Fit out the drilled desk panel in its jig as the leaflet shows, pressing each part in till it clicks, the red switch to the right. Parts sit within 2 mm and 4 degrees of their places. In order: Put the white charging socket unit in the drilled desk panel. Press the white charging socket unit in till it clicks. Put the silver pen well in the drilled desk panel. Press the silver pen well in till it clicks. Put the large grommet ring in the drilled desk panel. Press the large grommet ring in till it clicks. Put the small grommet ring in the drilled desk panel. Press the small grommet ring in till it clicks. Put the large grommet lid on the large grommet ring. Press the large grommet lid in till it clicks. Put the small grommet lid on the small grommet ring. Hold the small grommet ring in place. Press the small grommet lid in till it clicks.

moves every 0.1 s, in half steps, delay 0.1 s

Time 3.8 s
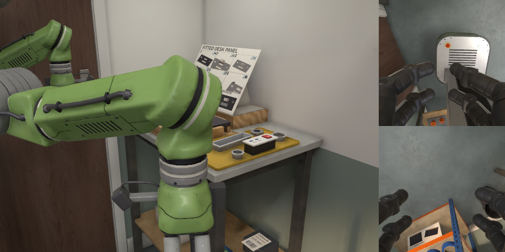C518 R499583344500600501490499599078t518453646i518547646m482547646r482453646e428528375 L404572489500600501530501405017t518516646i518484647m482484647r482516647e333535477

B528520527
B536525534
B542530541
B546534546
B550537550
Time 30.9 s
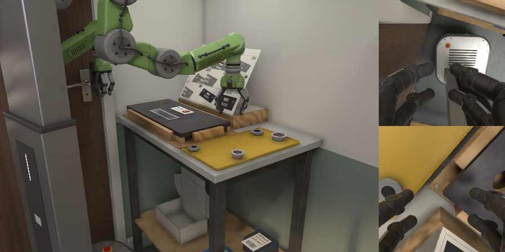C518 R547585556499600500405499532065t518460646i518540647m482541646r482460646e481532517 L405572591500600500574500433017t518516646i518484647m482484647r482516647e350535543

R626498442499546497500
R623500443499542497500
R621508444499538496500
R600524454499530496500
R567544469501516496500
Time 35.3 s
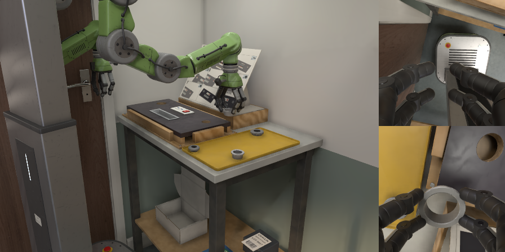C518 R533585566501600500425501566040t519472646i518528646m482528646r482472646e473537519 L405573591500600500574500433017t518516646i518484647m482484647r482516647e350535543

R399500589
R402500592
R405500595
R407500596
R405500595
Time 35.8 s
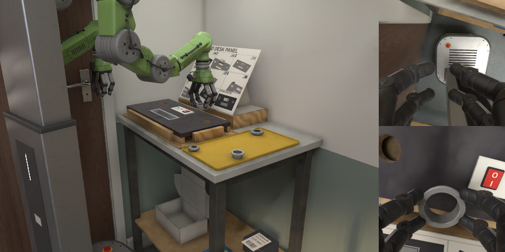C518 R507585591501600499425501566040t519472646i518528646m482528646r482472646e466538528 L405573591500600500574500433017t518516646i518484647m482484647r482516647e350535543

R405500597
R405500595
R405498595
R405498595
R408500594
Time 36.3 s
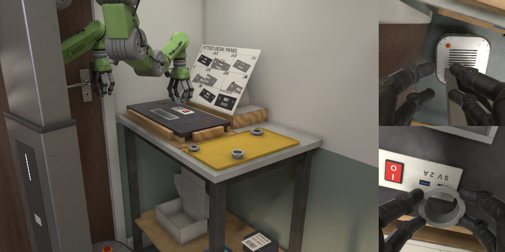C518 R485585615500600499425501566040t519472646i518528646m482528646r482472646e462536541 L405573591500600500574500433017t518516646i518484647m482484647r482516647e350535543

R409500590
R420504579
R434510565
R454514543
R477518523
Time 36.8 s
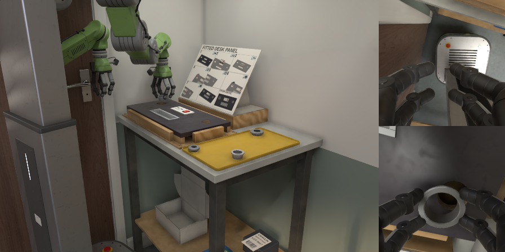C518 R463588638500600499425501566040t519472646i518528646m482528646r482472646e455526561 L404573591500600500574500433017t518516646i518484647m482484647r482516647e350535543

R491516507
hold
hold
hold
hold
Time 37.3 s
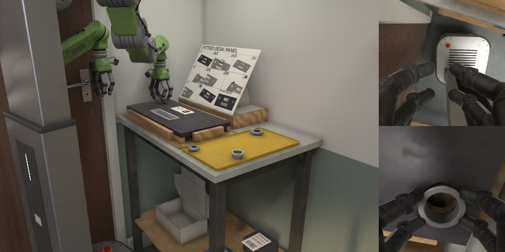C518 R462590639500600500425500566040t519472646i518528646m482528646r482472646e454526562 L405573591500600500574500433017t518516646i518484647m482484647r482516647e350535543

Ri501478493m501480494r501521493
Ri501478493m501480494r501521493
R503500497i501478493m501480494r501521494
Ri501478493m501480494r501521494
Ri501478493m501480494r501521494
Ri501478493m501480494r501521494
Ri501478493m501480494r501521494
Ri501478494m501480494r501521494
R499502496i502478494m502480494r502521494
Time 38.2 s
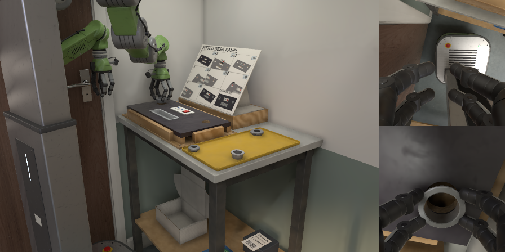C518 R463590639500600500425500566040t519472646i518528646m482528646r482472646e454526562 L405573591500600500574500433017t518516646i518484647m482484647r482516647e350535543

R499504496i502478493m502480494r502521494
R499508496i502478493m502480494r502521494
R501508496i502478493m502480494r502521494
R501510496i502478493m502480494r502521494
R501510498i502478493m502480494r502521494
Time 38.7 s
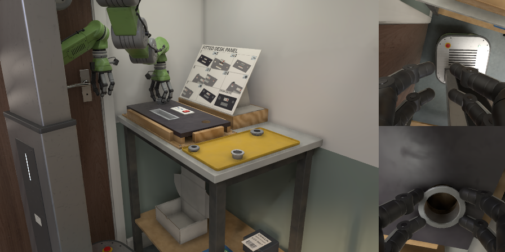C518 R463593639500600500425500566040t519472646i518528646m482528646r482472646e454526562 L405573591500600500574500433017t518516646i518484647m482484647r482516647e350535543

R501506498i502478493m502480494r502521494
Ri502478493m502480494r502521494
Ri502478493m502480494r502521494
Ri502478493m502480494r502521494
Ri502478493m502480494r502521494
Rt499507498i501489497m501490497r501511497
Rt500499500i500499500m500499500r500501500
Ri500501500m500501500r500499500
Rt500499500i500501500m500501500r500499500
Rt500499500i500502500m500502500r500499500
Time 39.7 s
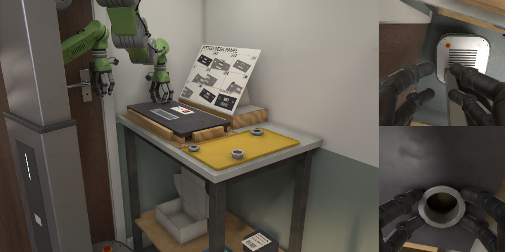C518 R463594639500600500425500566045t519470646i518531647m482531646r482470646e454527562 L405573591500600500574500433017t518516646i518484647m482484647r482516647e350535543

Rt500498500i500502500m500502500r500498500
Rt500495500i500505500m500505500r500495500
hold
Ri500503500
hold
R499492497
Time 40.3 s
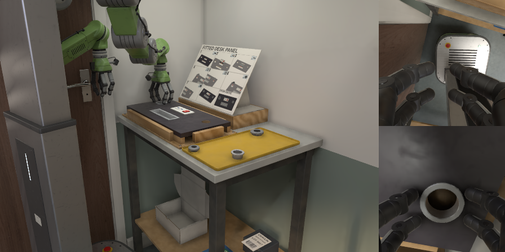C518 R463594639500600500425500566054t519465646i518535647m482535646r482465646e454527562 L405573591500600500574500433017t518516646i518484647m482484647r482516647e350535543

R499480497
R510478489
R529488472
R531502469
R518512481
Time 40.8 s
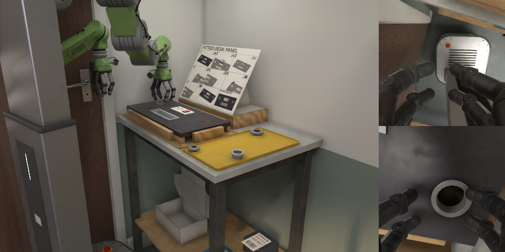C518 R467591635500600500425500566055t519465646i518535647m482536646r482465646e456529558 L405573591500600500574500433017t518516646i518484647m482484647r482516647e350535543

R505520493
R499522497
R498522499t499500500
R499530496m500501501
R502532494
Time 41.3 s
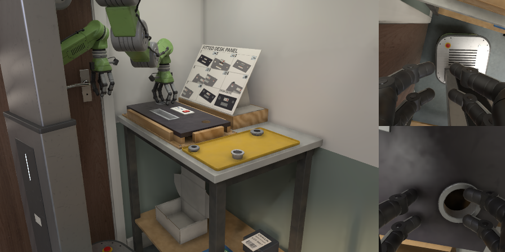C518 R467594635499600502425498566052t518465646i518532645m482533645r482465646e456530558 L404572590500600500574500433017t518516646i518484647m482484647r482516647e350535543

Ri500504502
Ri500505503m500505503
Ri500506504
Ri500507503m500506503
R505518493t500501500i500501502m500500501r500502500
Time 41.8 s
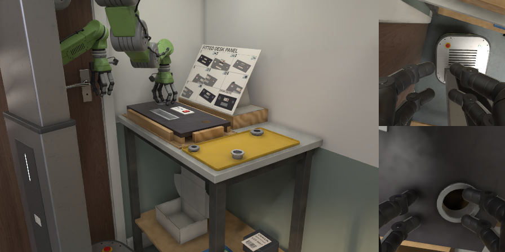C518 R467594635498600503424497565051t518465646i518532645m482532646r482465646e457530558 L404572590500600500574500433017t518516646i518484647m482484647r482516647e350535543

R505496493t500507499i500492500m500492499r500510499
R506482489t500512498i500483497m500482497r500518497
R509470482t500515497i500477495m500478495r500521495
R521472454499502497500t500495501i500508501m500508501r500493501
R538480418i500515503m500515503r500486503
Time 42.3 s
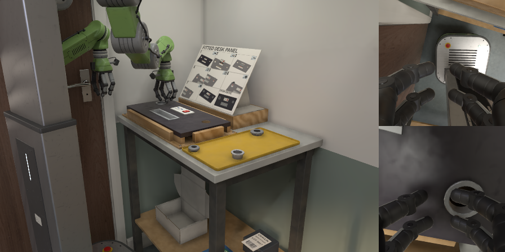C518 R470589630500600500425500566025t518477644i518518644m482517643r482482643e457532554 L405573592500600500574500433017t518516646i518484647m482484647r482516647e350535543

R553488391498504499500
R560496382498506499500
R563500380498508499500
R566502379497508501500
R564502378497508501500
